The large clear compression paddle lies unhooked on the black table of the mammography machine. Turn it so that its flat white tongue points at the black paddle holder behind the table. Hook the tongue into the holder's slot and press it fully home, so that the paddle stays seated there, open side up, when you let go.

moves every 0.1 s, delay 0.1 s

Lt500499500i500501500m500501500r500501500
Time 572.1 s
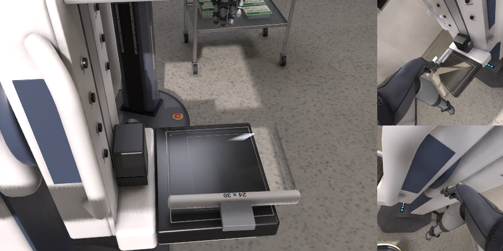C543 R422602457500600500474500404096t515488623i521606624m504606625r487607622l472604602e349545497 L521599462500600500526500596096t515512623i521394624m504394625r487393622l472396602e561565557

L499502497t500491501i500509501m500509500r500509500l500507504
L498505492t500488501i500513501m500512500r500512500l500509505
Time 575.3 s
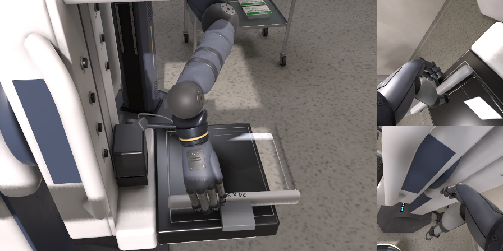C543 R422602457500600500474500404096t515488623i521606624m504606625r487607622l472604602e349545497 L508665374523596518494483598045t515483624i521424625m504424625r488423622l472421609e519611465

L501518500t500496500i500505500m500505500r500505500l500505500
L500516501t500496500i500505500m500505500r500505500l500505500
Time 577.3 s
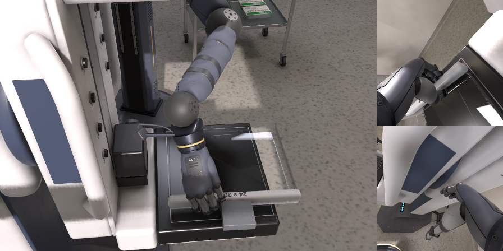C543 R422602457500600500474500404096t515488623i521606624m504606625r487607622l472604602e349545497 L508672374528595509493492599020t515473624i522438625m504438625r488439623l472441609e522615469

L499497500500500500500
hold
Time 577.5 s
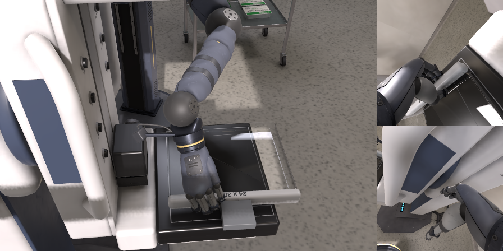C543 R422602457500600500474500404096t515488623i521606624m504606625r487607622l472604602e349545497 L508671374528595509494492599020t515473624i522438625m504438625r488439623l472441609e522615468

hold
L500496500
L500494500
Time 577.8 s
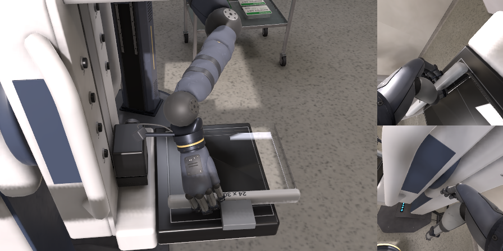C543 R422602457500600500474500404096t515488623i521606624m504606625r487607622l472604602e349545497 L508671374528595510494492599020t515473624i522438625m504438625r488439623l472441609e522614468

hold
L499497500
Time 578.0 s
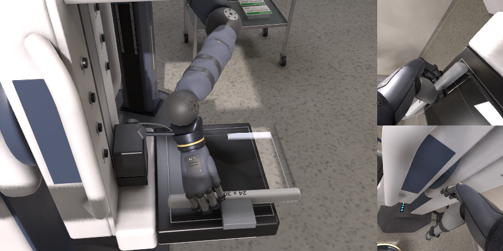C543 R422602457500600500474500404096t515488623i521606624m504606625r487607622l472604602e349545497 L508670374528595509494492599020t516473624i522438625m504438625r488439622l472441609e522614468

hold
hold
L499498502499502500500
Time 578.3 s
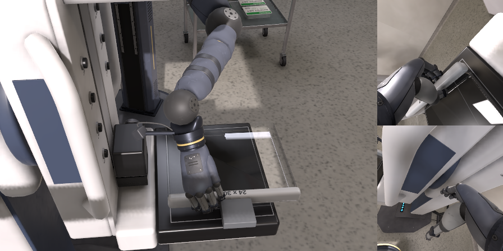C543 R422602457500600500474500404096t515488623i521606624m504606625r487607622l472604602e349545497 L508670374528596509494492599020t516473624i522438625m504438625r488439622l472441609e522614468

L498498504499504500500
L497498508500508499500e512496505
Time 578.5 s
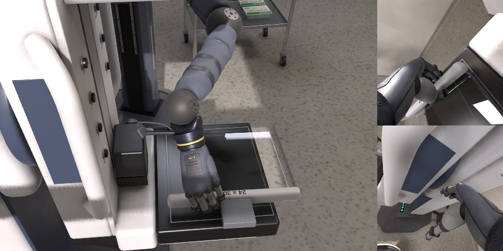C543 R422602457500600500474500404096t515488623i521606624m504606625r487607622l472604602e349545497 L508670374528596508496493600020t516473624i522438625m504438625r488440622l472441609e524614469

L495498510500512499500
L494497513500515500500i497526489
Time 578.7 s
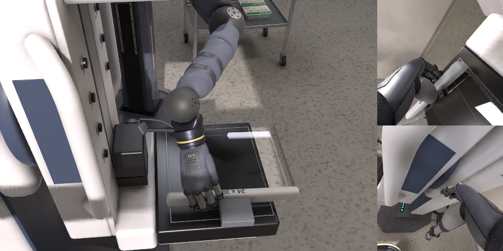C543 R422602457500600500474500404096t515488623i521606624m504606625r487607622l472604602e349545497 L507670376529595505506493600020t518473624i522438626m504439625r488441622l472441609e527613471

L493497515500517500500
L494497515500517500500
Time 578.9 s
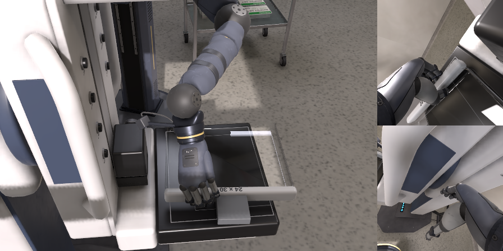C543 R422602457500600500474500404096t515488623i521606624m504606625r487607622l472604602e349545497 L505670379530595503515492599019t519472624i523437626m504439625r488442621l472441609e531613474

L495498516500518500500t499459480i497528487m501512494r501507497
L495499517500518500500
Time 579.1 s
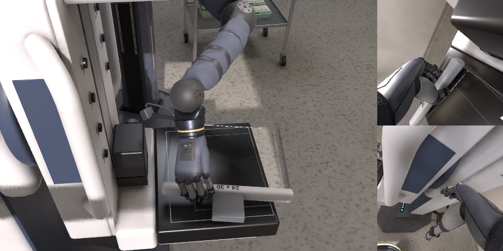C543 R422602457500600500474500404096t515488623i521606624m504606625r487607622l472604602e349545497 L504670382530595499528492596019t521472623i523436626m504439625r488443621l472441609e535612477

L495499517500518500500
L496499517500518500500t497460481
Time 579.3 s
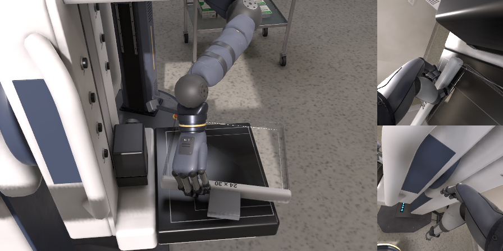C543 R422602457500600500474500404096t515488623i521606624m504606625r487607622l472604602e349545497 L503670385529595495541492591018t521471623i519436626m504439625r488444621l472441609e538611480

L497498517500518500500
L497499518500518500500t495461481i502531486
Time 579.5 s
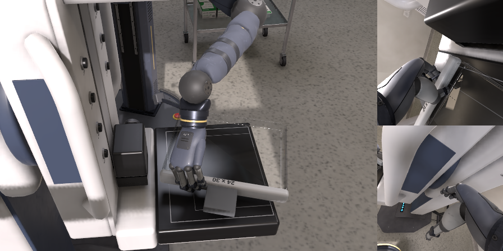C543 R422602457500600500474500404096t515488623i521606624m504606625r487607622l472604602e349545497 L502670389529595491553492585018t521470623i518435626m504439625r488445620l472441609e542610482

L498499518500518501500
L499499518499518501500t493462481m501512494
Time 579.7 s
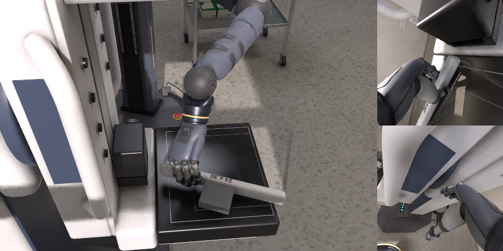C543 R422602457500600500474500404096t515488623i521606624m504606625r487607622l472604602e349545497 L501670393527595487564492577018t521470623i518435626m504439625r488445620l472441609e545609485

L499499518499518500500
L499499518500518500500
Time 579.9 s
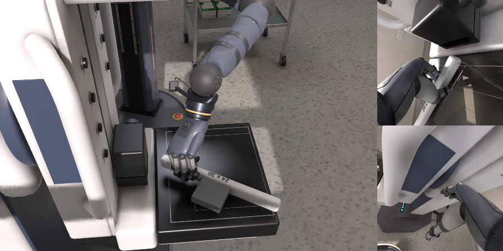C543 R422602457500600500474500404096t515488623i521606624m504606625r487607622l472604602e349545497 L501670396525595483574493567018t521470623i519435626m505439625r488444620l472441609e547607488

L500499518501518500500t492461481
L501499518500518500500
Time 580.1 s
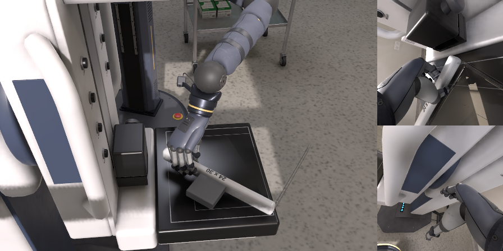C543 R422602457500600500474500404096t515488623i521606624m504606625r487607622l472604602e349545497 L501670400522595480582493557018t521470623i519435626m505439625r488444620l472441609e550606490

L502499518500518500500
L503499518500518500500t492461481r500504498
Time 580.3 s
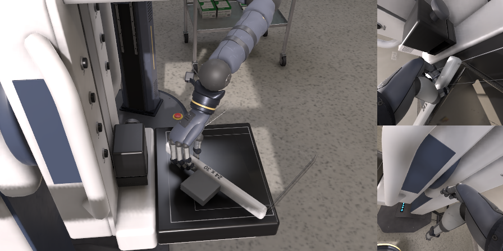C543 R422602457500600500474500404096t515488623i521606624m504606625r487607622l472604602e349545497 L501670405519595476590493542019t520471624i519435626m505439625r488444620l472441609e552604492

L503499518500518500500
L505499518501518500500t491461480
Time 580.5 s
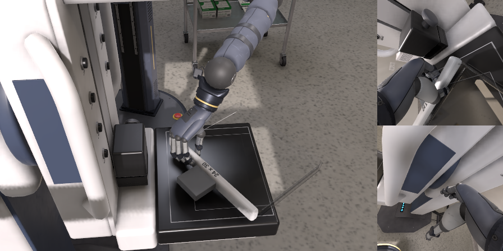C543 R422602457500600500474500404096t515488623i521606624m504606625r487607622l472604602e349545497 L502670408516595474594493533019t520471624i519435626m505439625r488444620l472441609e553603494

L505499518501519500500
L506499517500519500500
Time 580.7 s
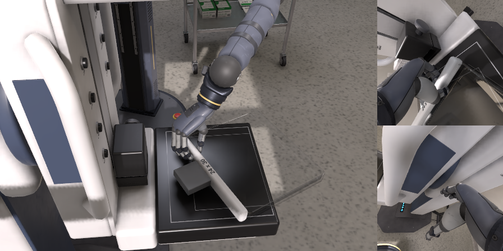C543 R422602457500600500474500404096t515488623i521606624m504606625r487607622l472604602e349545497 L503670413512595472598493516019t518472624i519436626m505439625r488443620l472441609e554602496

L506499517500518500500
L503499517500517500500
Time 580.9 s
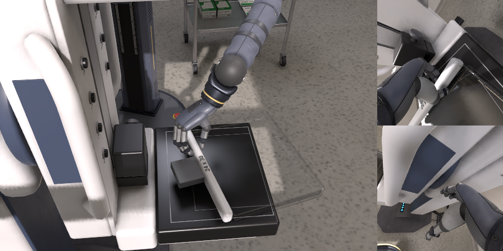C543 R422602457500600500474500404096t515488623i521606624m504606625r487607622l472604602e349545497 L504670416509595471600493506019t517472624i519437626m505439625r487443620l472441609e555601498

L498499515501514500500
L490499508501505499500
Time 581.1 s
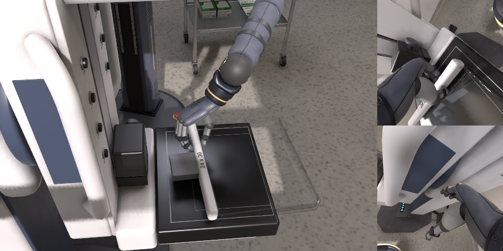C543 R422602457500600500474500404096t515488623i521606624m504606625r487607622l472604602e349545497 L504670419505595470600493494019t516472624i519437626m505439625r487442621l472441609e556601498

L484498501500497499500i500528487r501505498
L485498499500496500500
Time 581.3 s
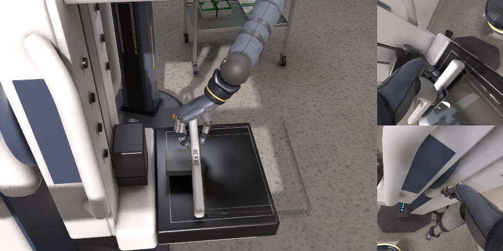C543 R422602457500600500474500404096t515488623i521606624m504606625r487607622l472604602e349545497 L501670420505595470599493493020t515473624i519438626m505439625r487442621l472441609e555601498

L491498500500497500500
Lt495458480i497526488
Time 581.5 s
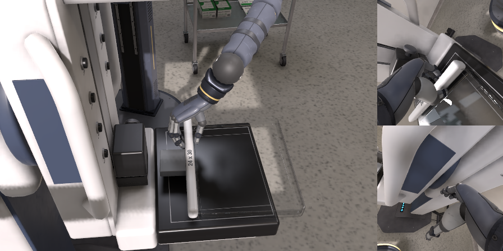C543 R422602457500600500474500404096t515488623i521606624m504606625r487607622l472604602e349545497 L498670420506595470600493497020t515474624i523439626m505439625r488441621l472441609e555601497

hold
L500499500
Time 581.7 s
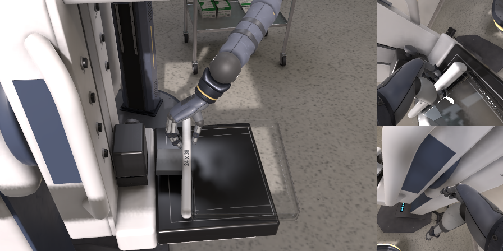C543 R422602457500600500474500404096t515488623i521606624m504606625r487607622l472604602e349545497 L498670420506595470600493497020t514474624i523439626m505439625r488440621l472441609e555601497

Lt497457480i497524489m499511495r501506498
hold
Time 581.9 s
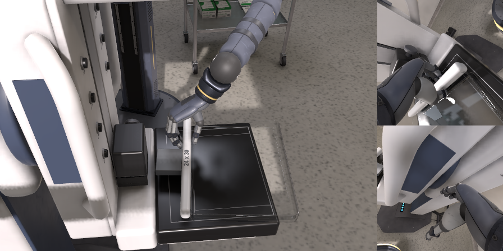C543 R422602457500600500474500404096t515488623i521606624m504606625r487607622l472604602e349545497 L498670420506595470600493497020t513474624i523439626m505439625r488440621l472441609e555601497

L497498500500501500500e499498497
L494498500500502501500t502458480i504526487m501512494
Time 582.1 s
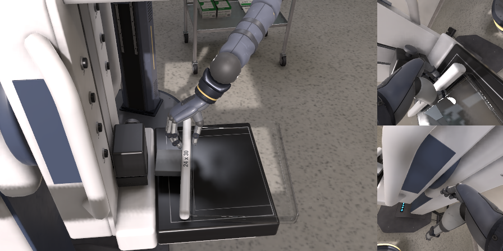C543 R422602457500600500474500404096t515488623i521606624m504606625r487607622l472604602e349545497 L498670420506595471600493497020t510474624i515439625m503439625r488440621l472441609e555601497

L492498500499501502500
L491499500498501502500
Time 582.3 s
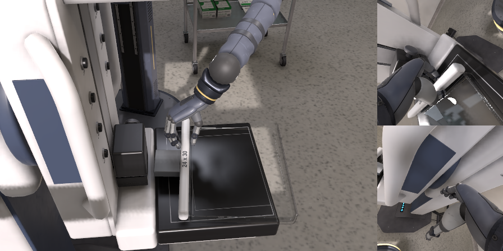C543 R422602457500600500474500404096t515488623i521606624m504606625r487607622l472604602e349545497 L496670420504595470600494496020t511474624i519439625m503439625r488440621l472441609e555602497

L492499499498501502500t503457480i499523489
L493499499499501502500
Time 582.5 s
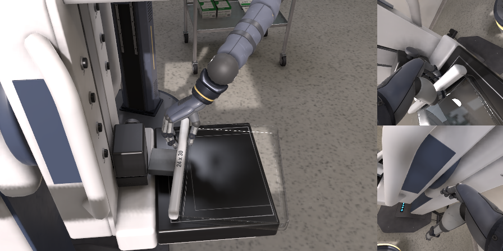C543 R422602457500600500474500404096t515488623i521606624m504606625r487607622l472604602e349545497 L495670419502595469600496496020t511475624i523441625m504440624r488440621l472441609e555602497

L494498500t504456479i497521490m501511495
Li494519491
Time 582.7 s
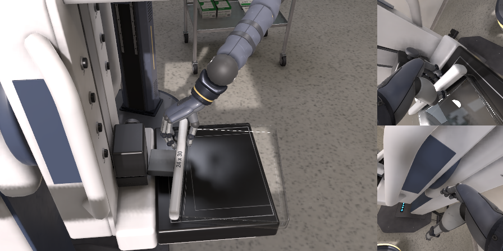C543 R423602457500600500474500404096t515488623i521606624m504606625r487607622l472604602e349545497 L494670419502595469600497496020t512475624i527441625m504440624r489440621l472441609e554602496

hold
Lt502454479i490518492m500508496r500505498
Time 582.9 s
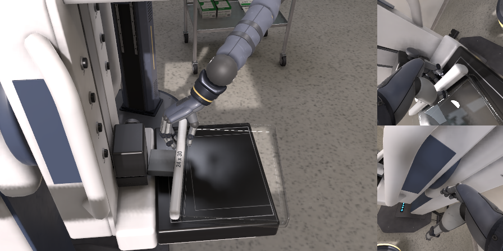C543 R422602457500600500474500404096t515488623i521606624m504606625r487607622l472604602e349545497 L494670419502595469600497496020t513476624i528441625m505441624r489441621l472441609e554602496

Lt503454479i493520491m500509496
L499497499499498502500t504455479i494522490
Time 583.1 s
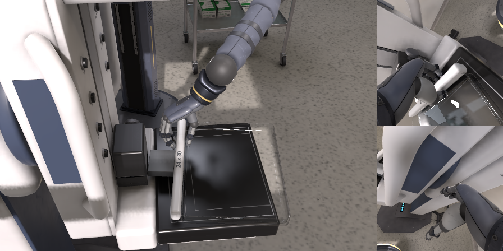C543 R422602457500600500474500404096t515488623i521606624m504606625r487607622l472604602e349545497 L494670419501595469600497496020t512475624i525440625m504440624r488441621l472441609e554602496

L501497499499495503500
L502497499498494504500
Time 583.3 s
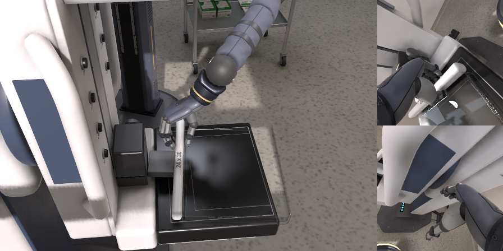C543 R422602457500600500473500404096t515488623i521606624m504606625r487607622l472604602e349545497 L493670419500595468600499498020t512474624i525440625m504439625r488440621l472441609e555602497

L502498498498495504500t506456480i494524489m501511495r500507497
L501498499499497502500
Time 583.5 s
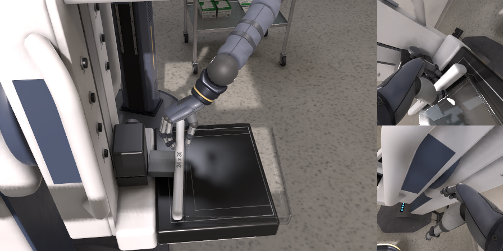C543 R422602457500600500473500404096t515488623i521606624m504606625r487607622l472604602e349545497 L494670419499594467600502503020t511474624i525440625m504439625r488439622l472441609e556601498

hold
hold
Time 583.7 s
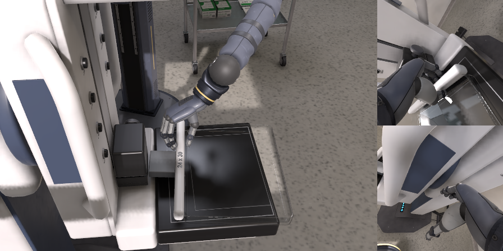C543 R422602457500600500474500404096t515488623i521606624m504606625r487607622l472604602e349545497 L494669418498594467600503505020t511474624i527440625m505439625r487438622l472441609e556601498

Lt508456479i493523488
hold
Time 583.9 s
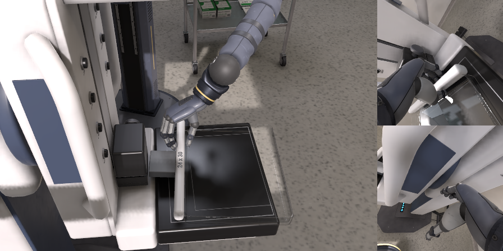C543 R422602457500600500474500404096t515488623i521606624m504606625r487607622l472604602e349545497 L494669418498594467600503505020t511474624i525440625m505439625r487438622l472441609e556601498

L499499501500499500500
L498500503t510456479
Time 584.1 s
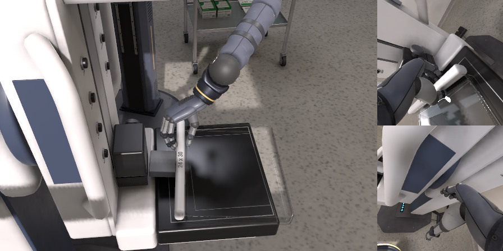C543 R422602457500600500474500404096t515488623i521606624m504606625r487607622l472604602e349545497 L494669418498594467600503505020t511474624i523440625m505439625r487439621l472441609e556601498

L497500503
L497499502
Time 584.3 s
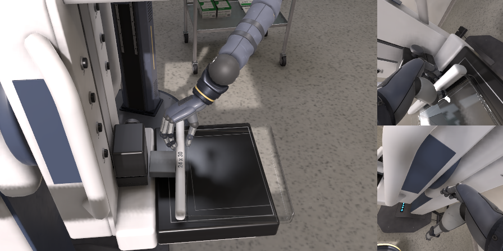C543 R422602457500600500474500404096t515488623i521606624m504606625r487607622l472604602e349545497 L494670419499594467600503505020t511474624i522440625m505439625r487439621l472441609e556601498

L496499501
L495499499499499501500
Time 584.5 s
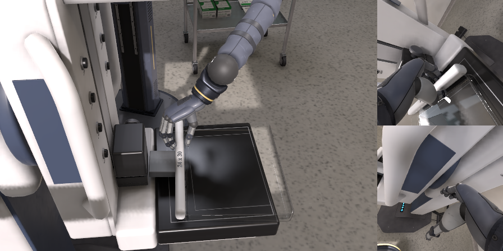C543 R422602457500600500474500404096t515488623i521606624m504606625r487607622l472604602e349545497 L493670419499594467600503505020t512474624i522440625m505439625r487439621l472441609e556601498

L494498498499498501500t511456479
L493498499500498500500
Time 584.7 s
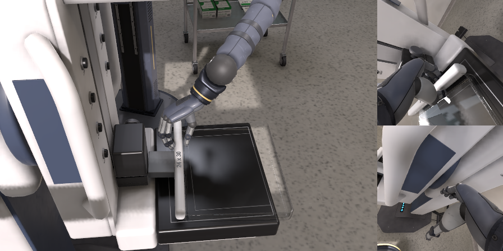C543 R422602457500600500474500404096t515488623i521606624m504606625r487607622l472604602e349545497 L492670419499594466600504506020t512474624i522440625m505439625r487439621l472441609e555602498

L493498500500498500500
hold
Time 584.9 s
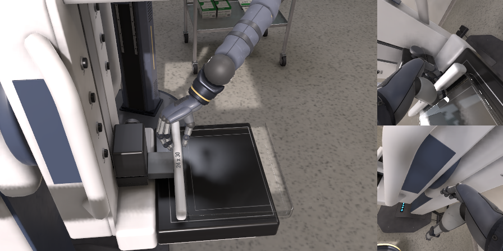C543 R422602457500600500474500404096t515488623i521606624m504606625r487607622l472604602e349545497 L491670418499594467600503507020t513474624i522439625m505439625r487440621l472441609e555602497

L498498500
hold
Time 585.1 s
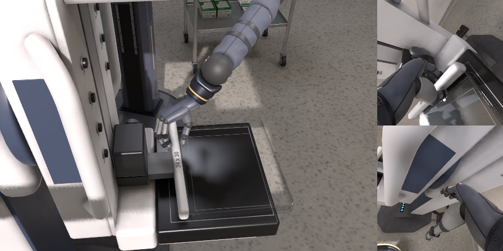C543 R422602457500600500474500404096t515488623i521606624m504606625r487607622l472604602e349545497 L490670418500594467600503508020t514474624i522439625m505439625r487440621l472441609e555602497

hold
L500499502
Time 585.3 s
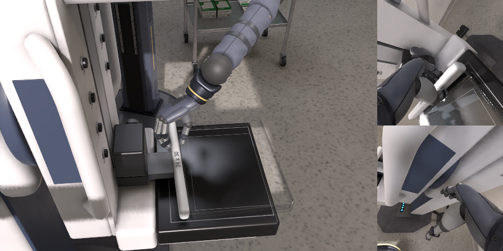C543 R422602457500600500474500404096t515488623i521606624m504606625r487607622l472604602e349545497 L490670418500594467600503508020t514474624i522439625m505439625r487440621l472441609e555602497

L500499505
L500499507
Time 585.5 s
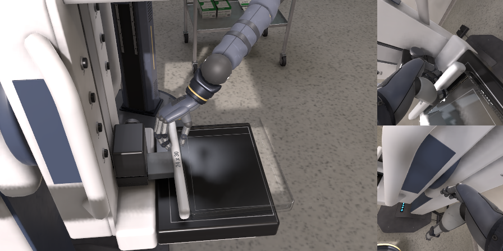C543 R422602457500600500474500404096t515488623i521606624m504606625r487607622l472604602e349545497 L490670419500594466600503508020t514474624i522439625m505439625r487440621l472441609e555602498

L499499508t510457479i498526488r501507497
L498499506
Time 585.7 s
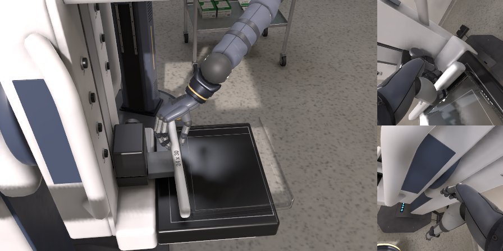C543 R422602457500600500473500404096t515488623i521606624m504606625r487607622l472604602e349545497 L490670420500594466600503508020t514473624i521439625m505439625r487440621l472441609e556601498

L497499503
L495499501
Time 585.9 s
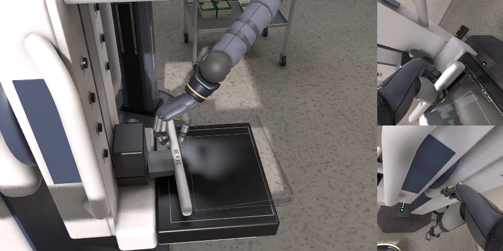C543 R422602457500600500474500404096t515488623i521606624m504606625r487607622l472604602e349545497 L489670420500594466600503508020t515473624i519438625m505439625r487440621l472441609e556601498

L493499500
hold
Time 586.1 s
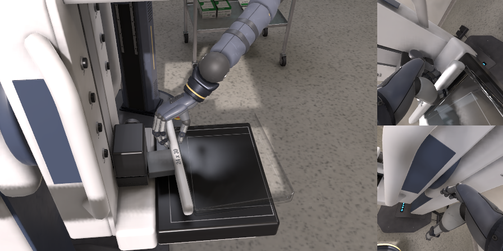C543 R422602457500600500474500404096t515488623i521606624m504606625r487607622l472604602e349545497 L488670421500594467600503508020t516473624i519439625m505439625r488441621l472441609e555602498

hold
L498499500
